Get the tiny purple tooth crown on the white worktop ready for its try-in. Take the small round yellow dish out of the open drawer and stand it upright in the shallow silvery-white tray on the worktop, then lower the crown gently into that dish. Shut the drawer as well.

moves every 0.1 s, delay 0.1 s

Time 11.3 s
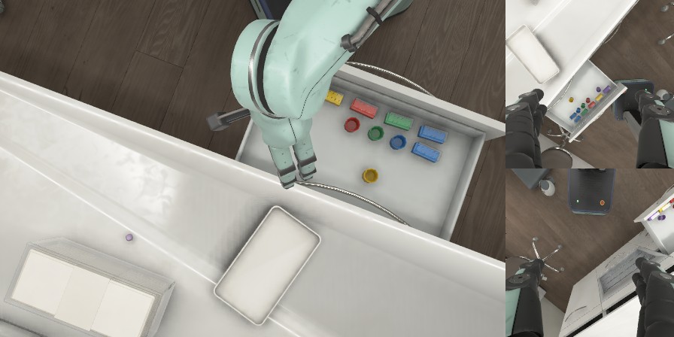C586 R444679399500600500541500409153t500408677i515590678m485590678e484601478 L508689282500600500459500591152t500592677i515409678m485409678e566603348

hold
L503504499501502500500t500496500i500504500m500504500
L509510498503504501500t500493500i500508500m500508500
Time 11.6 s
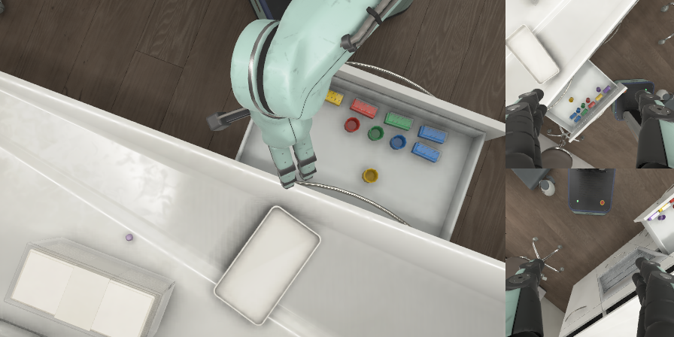C586 R444679399500600500541500409153t500408677i515590678m485590678e484601478 L509690282500600501460500592152t500591677i515411678m485411678e566603348

L517519497505506502500t500490500i500510500m500510500
L526528495508509504500t500490500i500510500m500510500
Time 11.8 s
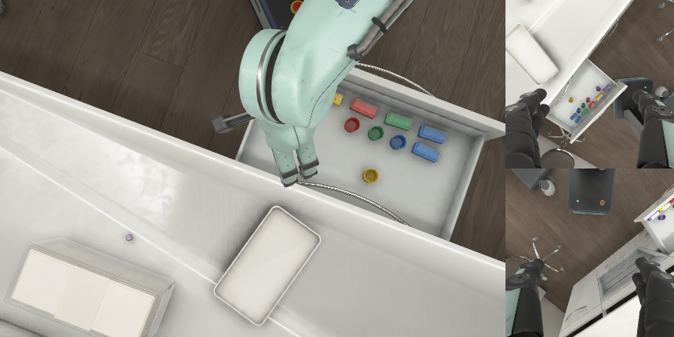C586 R444679399500600500541500409153t500408677i515590678m485590678e484601478 L512693281499600504464496593144t500584677i515418678m485418678e566604346

L532535494509512505500t500491500i500510500m500510500
L535539493509513506500t500493500i500510500m500510500
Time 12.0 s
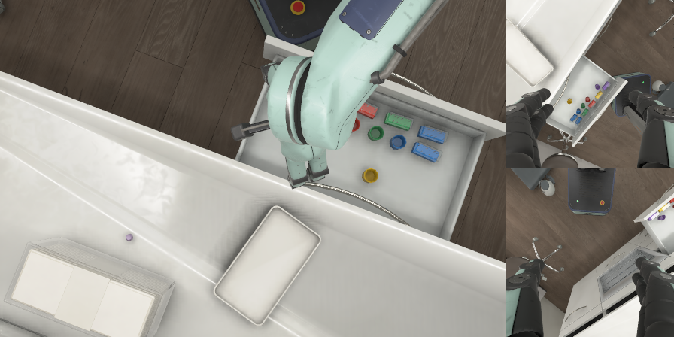C586 R444679399500600500541500409153t500408677i515590678m485590678e484601478 L518701280496599511472488595131t500578677i515424678m485424678e568605344

L535541495509512507500t500494500i500510500m500510500
L536542496508512508500t500494500i500510500m500510500
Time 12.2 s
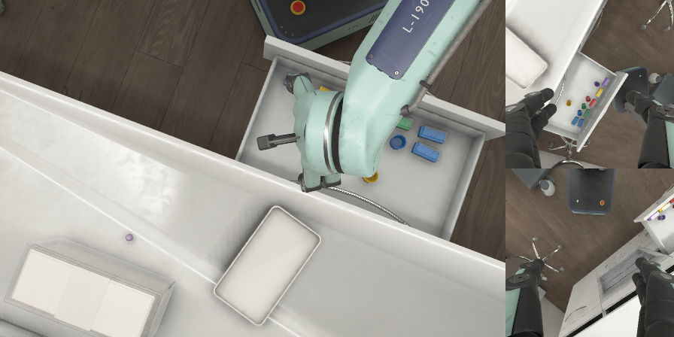C586 R444679399500600500541500409153t500408677i515590678m485590678e484601478 L526710279492598518482480596121t500574677i515431678m485431678e569608340

L537542497507511509500t500493500i500511500m500511500
L537542498506510510500t500493500i500511500m500511500
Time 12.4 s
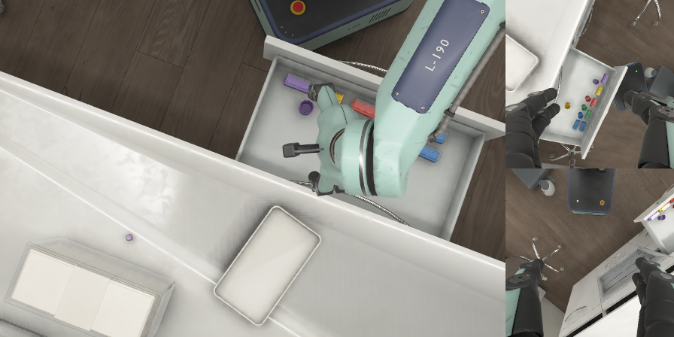C586 R444679399500600500541500409153t500408677i515590678m485590678e484601478 L533719279488596525492474596110t500570677i515437678m485437678e571612335

L537542501505510511500t500492500i500511500m500511500
L538541503504510512500t500492500i500511500m500511500
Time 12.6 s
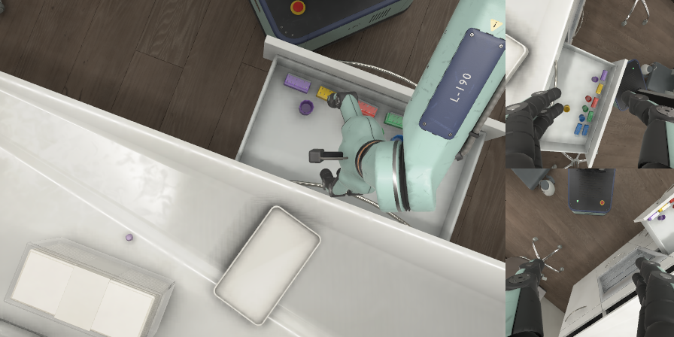C586 R444679399500600500541500409153t500408677i515590678m485590678e484601478 L541728279482594530501470595098t500565677i515444678m485444678e574616331

L537541505503509512500t500491500i500511500m500511500
L536542506502508513500t500491500i500511500m500511500
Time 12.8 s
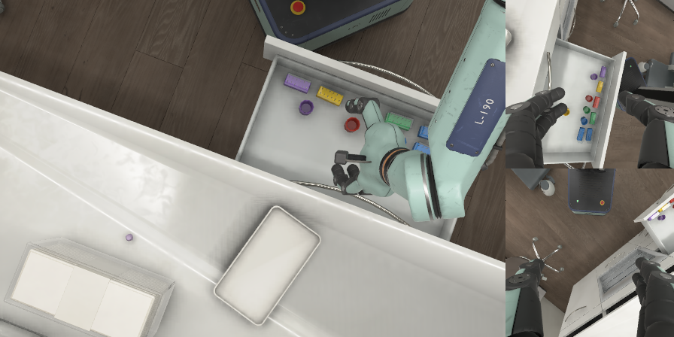C586 R444679399500600500541500409153t500408677i515590678m485590678e484601478 L549736280476591534510468594086t500560677i515451678m485451678e578620327

L534543506500508513500t500491500i500512500m500512500
L533544505499508512500t500492500i500511500m500511500
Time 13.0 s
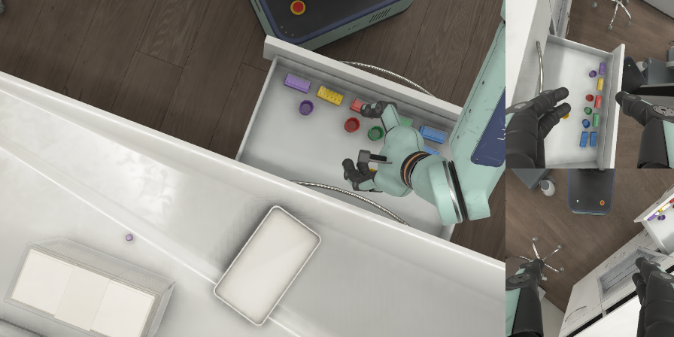C586 R444679399500600500541500409153t500408677i515590678m485590678e484601478 L558748281468588536521469593071t500553677i515460678m485460678e582625323

L531546504498507512500t500491500i500505500m500505500
L529547502496506513500t500490500i500504500m500504500e532535482
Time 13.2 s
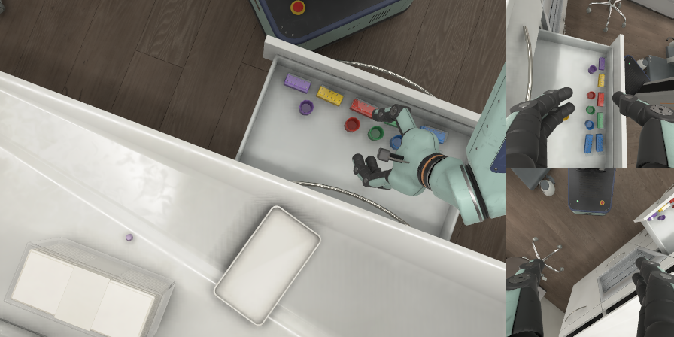C586 R444679399500600500541500409153t500408677i515590678m485590678e484601478 L563755282464585537527472592063t500549677i515463678m485463678e587632318

L528548499494506514500t500489500e535538485
L525548494492506514500t500499499e535542486
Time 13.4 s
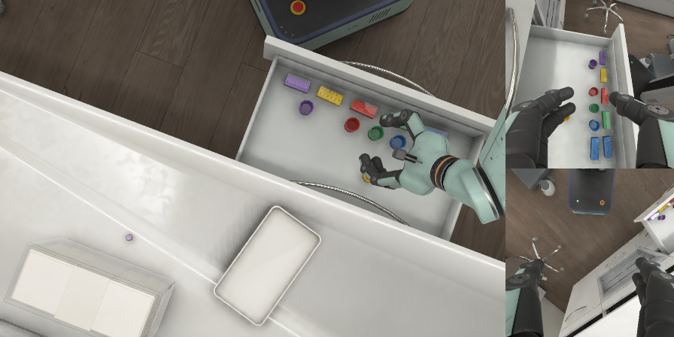C586 R444679399500600500541500409153t500408677i515590678m485590678e484601478 L570768281455582535535480591054t500541677i515465678m485465678e595640315

L520545487490505514500t500492498i500508498m500508498
L515541479487504514500t500497500i500501500m500501500
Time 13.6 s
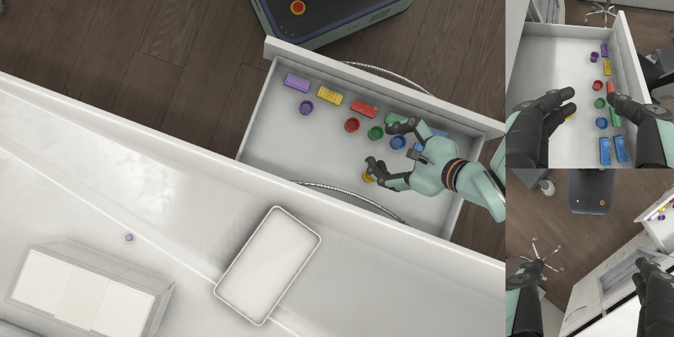C586 R444679399500600500541500409153t500408677i515590678m485590678e484601478 L573775279449580532539488591051t500541676i515467678m485467678e602650312

L511533477487504513500t500495500i500499500m500499500
L506524477488503510500
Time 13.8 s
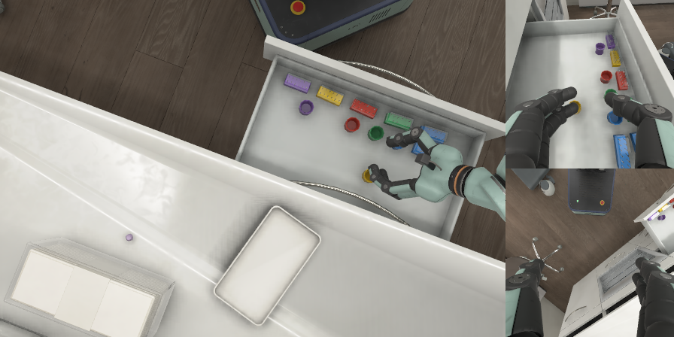C586 R444679399500600500541500409153t500408677i515590678m485590678e484601478 L575784273441577526543503590047t500537676i515467678m485467678e608660310

L503516481490502508500t500499500
L501510486493501506500
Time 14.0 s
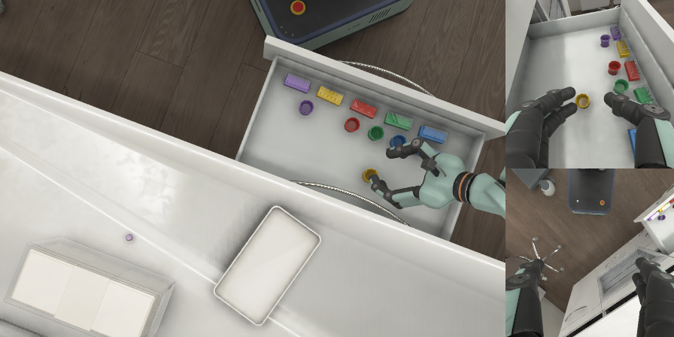C586 R444679399500600500541500409153t500408677i515590678m485590678e484601478 L576787270438575523544510589048t500536676i515466678m485466678e612666310

L501505491496500503500
hold
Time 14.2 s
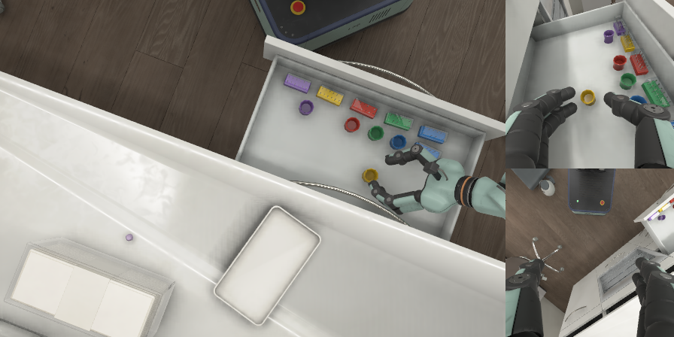C586 R444679399500600500541500409153t500408677i515590678m485590678e484601478 L576788267436574521544514589048t500536676i515466678m485466678e613668310

hold
hold
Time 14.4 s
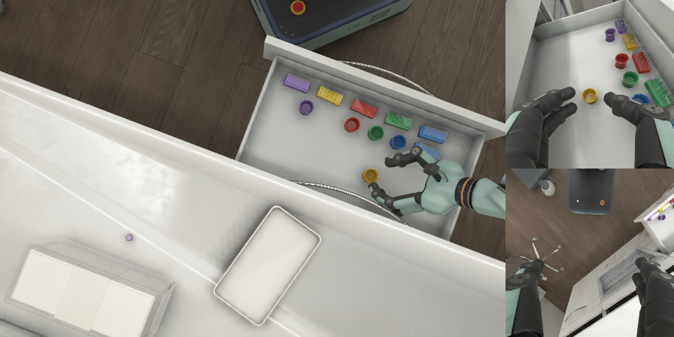C586 R444679399500600500541500409153t500408677i515590678m485590678e484601478 L576788267436574520544514589048t500536676i515466678m485466678e613668310

hold
L495507502
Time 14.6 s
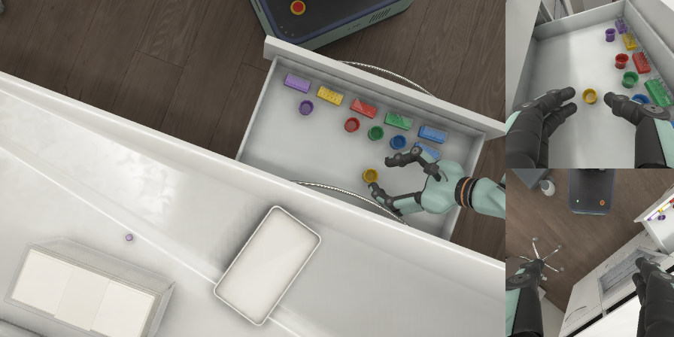C586 R444679399500600500541500409153t500408677i515590678m485590678e484601478 L576788267436574520544514589048t500536676i515466678m485466678e613668310

L490514503
L487516504
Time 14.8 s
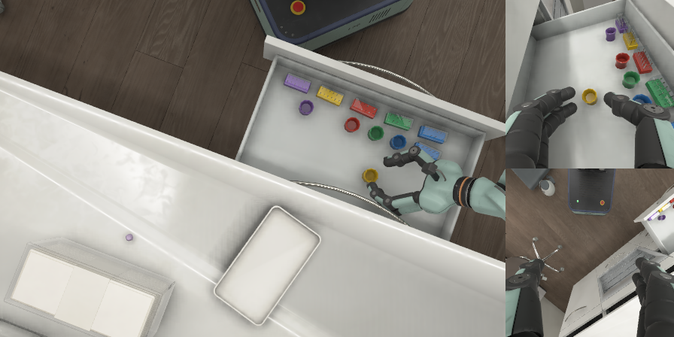C586 R444679399500600500541500409153t500408677i515590678m485590678e484601478 L574791268436574520544514589048t500536676i515466678m485466678e613670310

L489514503
L491511503
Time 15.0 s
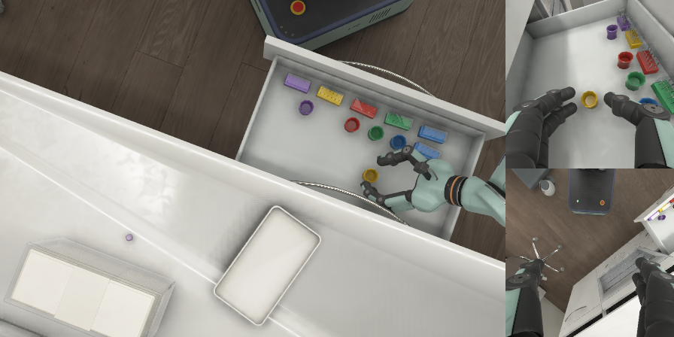C586 R444679399500600500541500409153t500408677i515590678m485590678e484601478 L571794269436574520544514589048t500536676i515466678m485466678e612672309

L493508503
L496504501
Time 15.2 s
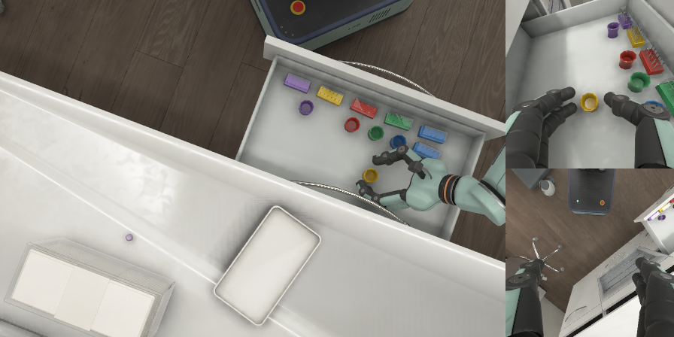C586 R444679399500600500541500409153t500408677i515590678m485590678e484601478 L570796269436574520544514589048t500536676i515466678m485466678e611673308

hold
hold
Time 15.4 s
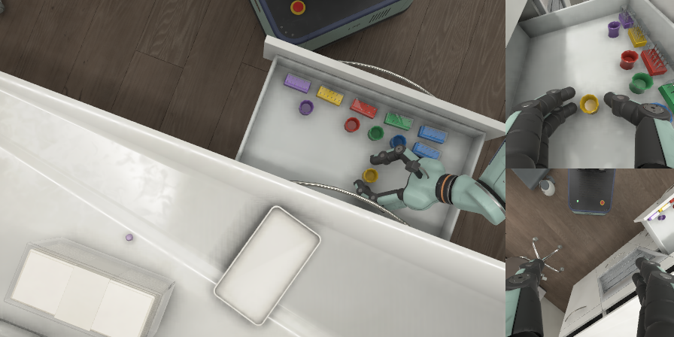C586 R444679399500600500541500409153t500408677i515590678m485590678e484601478 L569796269436574520544514589048t500536676i515466678m485466678e611673308

hold
Lt500497500i500503500m500503500
Lt500493500i500507500m500507500
Lt500491500i500510500m500510500
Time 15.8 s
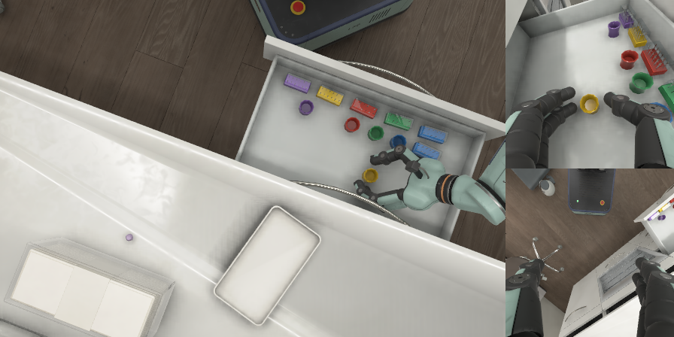C586 R444679399500600500541500409153t500408677i515590678m485590678e484601478 L570796269436574520544514589045t500534676i515467678m485467678e611673308

Lt500489500i500511500m500511500
Lt500499500i500501500m500501500
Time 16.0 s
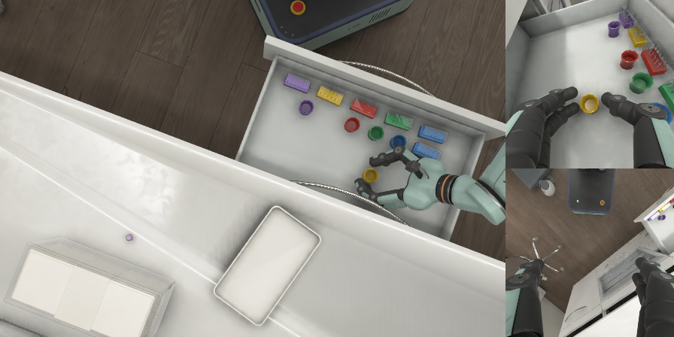C586 R444679399500600500541500409153t500408677i515590678m485590678e484601478 L570796269436574520544514589032t500528676i515474678m485474678e611673308

Lt500496499i500503499m500503499
Lt500498500i500503500m500503500
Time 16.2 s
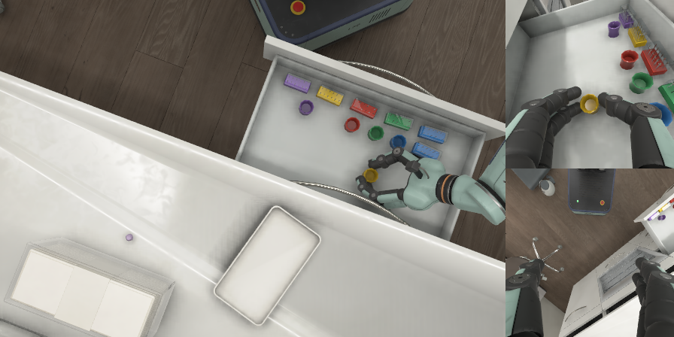C586 R444679399500600500541500409153t500408677i515590678m485590678e484601478 L570796269436574520544514589028t500526676i515476678m485476678e611673308

Lt500496500i500504500m500504500
Lt500501500i500499500m500499500
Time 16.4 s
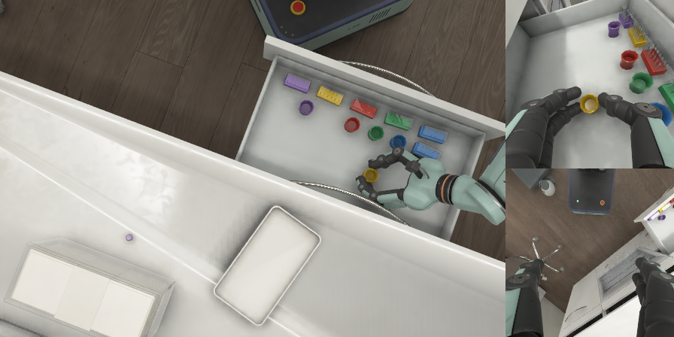C586 R444679399500600500541500409153t500408677i515590678m485590678e484601478 L570796269436574520544514589024t500524676i515478678m485477678e611673308

Lt500498499i500500499m500501499
Lt500495498i500502499m500504498
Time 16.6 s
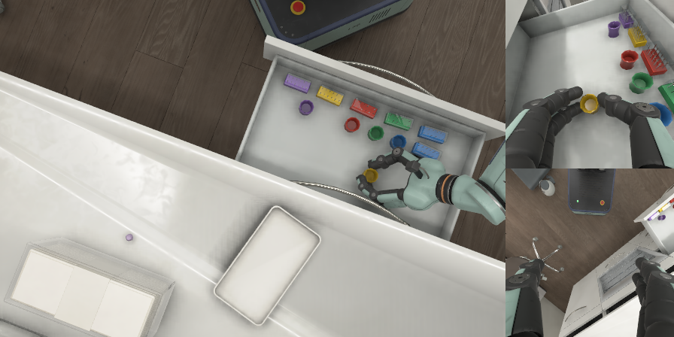C586 R444679399500600500541500409153t500408677i515590678m485590678e484601478 L570796269436574520544514589024t500524676i515478677m485477678e611673308

Lt500493498i500504499m500505499
Lm500505499
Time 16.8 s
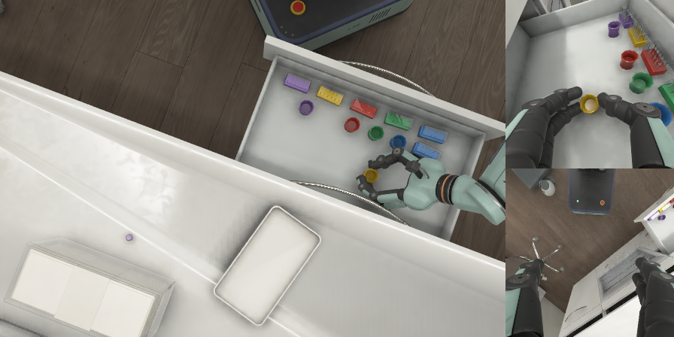C586 R444679399500600500541500409153t500408677i515590678m485590678e484601478 L570796269436574520544514589022t500523676i515479677m485478677e611673308

Li500503500m500506499
Li500503500m500507498
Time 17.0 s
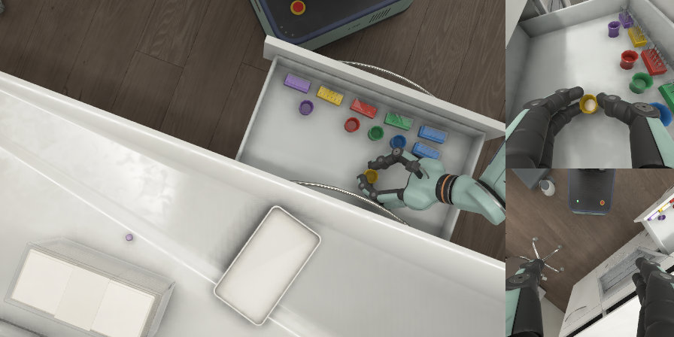C586 R444679399500600500541500409153t500408677i515590678m485590678e484601478 L570796269436574520544514589020t500521675i515481677m485477678e611673308

Lt500495499m500508498
hold
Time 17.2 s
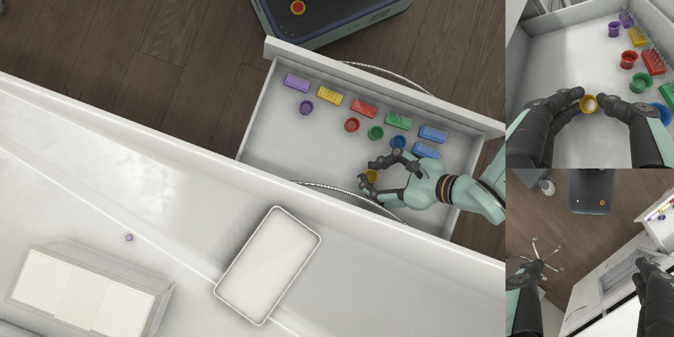C586 R444679399500600500541500409153t500408677i515590678m485590678e484601478 L570796269436574520544514589018t500521676i515483677m485477678e611673308

L500496502
L500489505t500494498i500501499m500508498
